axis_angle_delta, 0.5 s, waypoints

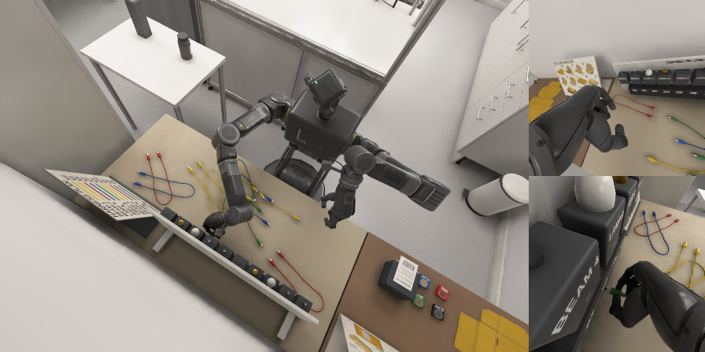R 682 -152 40, 42 13 -90, -2 -99 -16, 1, tips 17 35 106, 18 57 108, 7 45 63, -10 43 56, -22 41 51. L 468 175 326, 16 -23 -96, -82 -57 0, 19, tips 17 -23 106, 17 -70 107, 6 -44 74, -10 -40 66, -21 -39 59. Base. Camera 820 72 1105, -42 -16 -89, -51 85 9

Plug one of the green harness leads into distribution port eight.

right position: 1.2 0.2 0.2; rotation: 0.17 -0.85 0.50 0.3; gripper: 0.0; thumb: 0.4 1.9 -1.1; index: 0.4 -1.9 -1.2; middle: 0.0 -0.1 0.0; ring: 0.0 0.0 0.0; little: 0.0 0.0 0.0
left position: 0.1 0.0 0.0; thumb: 0.0 0.0 0.0; index: 0.0 -0.1 0.0; middle: 0.0 0.0 0.0; ring: 0.0 0.0 0.0; little: 0.0 0.0 0.0
base: 0.0 0.0 0.0
